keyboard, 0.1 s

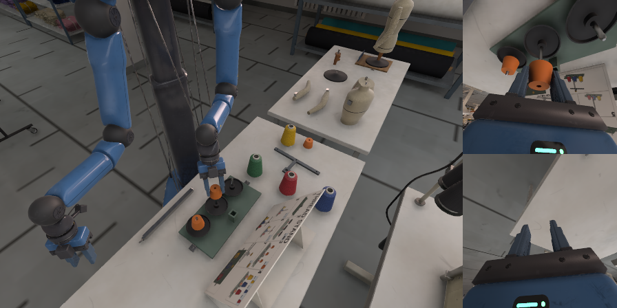R -462 750 256, 4 98 -20, 98 0 17, 40. L -70 750 504, 10 91 -41, 97 0 23, 44. Base. Camera 884, -1 74 68, 100 1 0

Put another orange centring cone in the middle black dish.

L> x14
